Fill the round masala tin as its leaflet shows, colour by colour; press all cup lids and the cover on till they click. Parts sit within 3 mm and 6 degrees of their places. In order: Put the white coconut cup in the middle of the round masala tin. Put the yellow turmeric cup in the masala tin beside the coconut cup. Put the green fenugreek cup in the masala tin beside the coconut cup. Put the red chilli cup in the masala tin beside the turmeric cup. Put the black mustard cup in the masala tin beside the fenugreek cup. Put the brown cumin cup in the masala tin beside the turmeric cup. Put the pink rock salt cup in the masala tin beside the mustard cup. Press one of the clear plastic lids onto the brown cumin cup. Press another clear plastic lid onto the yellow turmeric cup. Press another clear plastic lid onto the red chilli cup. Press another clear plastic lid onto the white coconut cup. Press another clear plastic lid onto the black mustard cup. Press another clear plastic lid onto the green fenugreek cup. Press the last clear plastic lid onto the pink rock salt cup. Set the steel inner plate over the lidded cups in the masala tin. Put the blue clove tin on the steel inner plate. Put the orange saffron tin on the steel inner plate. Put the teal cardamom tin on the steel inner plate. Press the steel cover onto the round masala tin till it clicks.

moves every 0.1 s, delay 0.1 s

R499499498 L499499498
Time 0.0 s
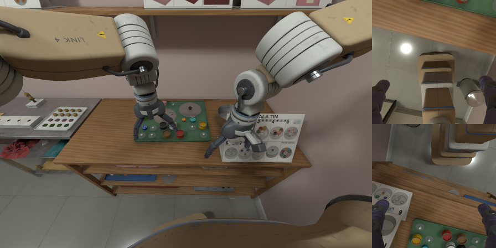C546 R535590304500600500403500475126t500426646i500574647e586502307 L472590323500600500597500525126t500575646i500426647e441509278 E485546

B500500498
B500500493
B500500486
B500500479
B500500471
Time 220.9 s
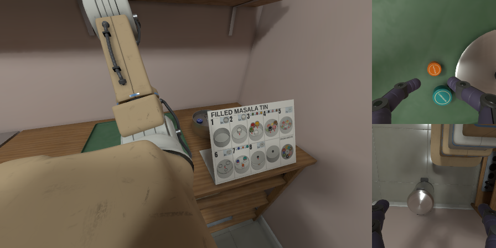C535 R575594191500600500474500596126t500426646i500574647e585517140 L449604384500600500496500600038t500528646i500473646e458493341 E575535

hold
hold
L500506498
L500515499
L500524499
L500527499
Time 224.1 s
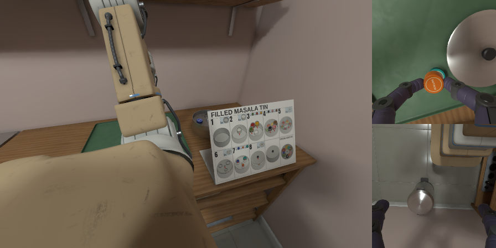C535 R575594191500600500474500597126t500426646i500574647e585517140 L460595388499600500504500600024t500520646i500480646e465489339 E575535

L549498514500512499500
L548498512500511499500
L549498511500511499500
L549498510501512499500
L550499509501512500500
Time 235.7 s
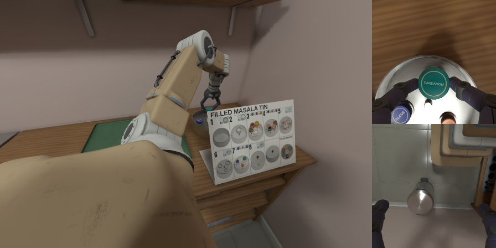C535 R574594191500600500474500596126t500426646i500574647e585517140 L537595422499596528600500504040t500528646i500472646e507511354 E575535

L498522499
L499516498
L499510498
L499505498
hold
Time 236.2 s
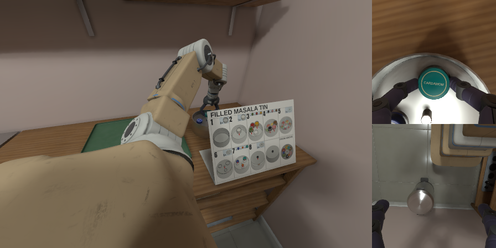C535 R574594191500600500474500596126t500426646i500574647e585517140 L536605422499596528600500504040t500528646i500472646e507516356 E575535

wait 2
Lt500493498i500511497
Lt500499500i500501500
Lt500502500i500498500
Lt500504500i500496500
Lt500504500i500496500
Lt500503500
Lt500502500i500498500
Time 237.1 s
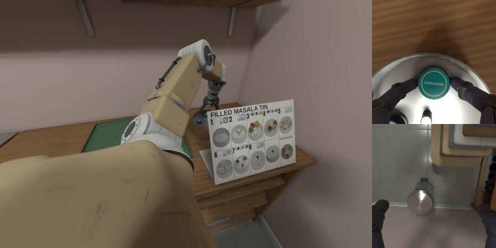C535 R574594191500600500474500596126t500426646i500574647e585517140 L536605422499596528600500504047t500532646i500468647e507516356 E575535

hold
L499492498t500496499i500505499
L498481498t500486497i500519495
L489473498499500500500t500494499i500509498
L472472498497500500500t500484496i500523493
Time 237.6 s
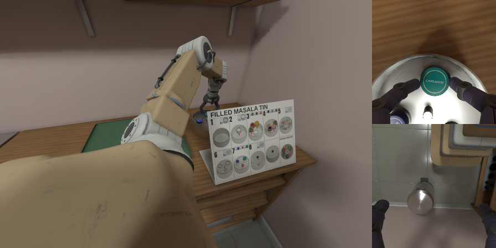C535 R574594191500600500474500596126t500426646i500574647e585517140 L536600422499596528600500504032t500526644i500477644e506514356 E575535

L458477498496500500500t500506502i500491503
L450488497495500500500
L448496497495500500500
L447498497495500500500
L449498498495500500500
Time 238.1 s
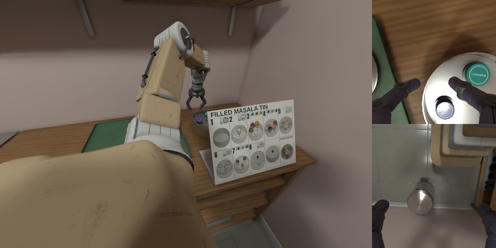C535 R574594191500600500474500596126t500426646i500574647e585517140 L513593421500598520600500504042t500530646i500471647e491506356 E575535

L448498498495500500500
L447498497495500500500
L447498497495500501500
L448498497495500501500
L448498497495500501500
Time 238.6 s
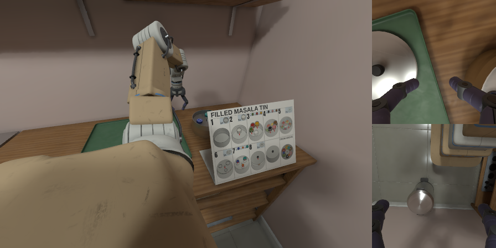C535 R575594191500600500474500596126t500426646i500574647e585517140 L485594421500599511600500504043t500530646i500470647e476506356 E575535

L448499497495500500500
L449501498496500500500
L452504498496500500500
L460507498496500501500
L470510498
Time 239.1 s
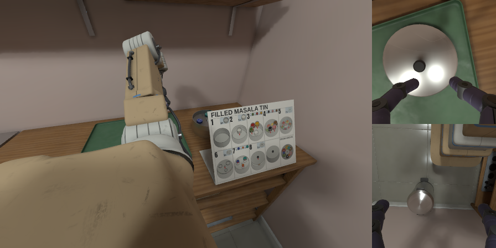C535 R575594191500600500474500596126t500426646i500574647e585517140 L459595420501600502600499503043t500530646i500470647e467511357 E575535

L481513498499500501500
L491510498
L497504498500499500500
hold
L500498498500500500500
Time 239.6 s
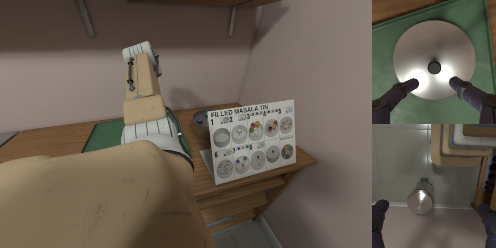C535 R575594191500600500474500596126t500426646i500574647e585517140 L452600420500600500600500504043t500530646i500470647e464517359 E575535

hold
L499503499
L499512499
L500521499
L500529499
L500530498
